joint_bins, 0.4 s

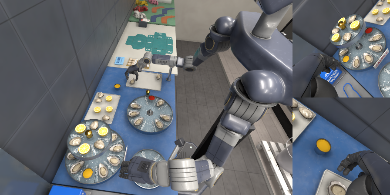R joints 63 36 -65 68 29 -49 5, 556 -389 83, 0 0 -100, 99 -16 0, 56, tips 15 11 124, 24 82 125, 7 82 125, -10 40 66, -21 39 59. L joints 66 31 -22 109 48 -110 -36, 394 389 304, 0 0 -100, -94 34 0, 96, tips 15 12 123, 21 -106 124, 4 -106 125, -13 -107 122, -28 -104 102. Torso joints 725. Base. Camera 393 577 910, 2 -68 -73, -99 -10 6

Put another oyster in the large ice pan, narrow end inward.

127 143 131 100 174 140 74 149 128 128 128 128 128 128 128 128 128 128 128 128 128 128 128 128 128 128 128 128 128 128 255 128 128 128 128 128 128 128 128 128 128 128 128 128 128 128 128 128 128 128
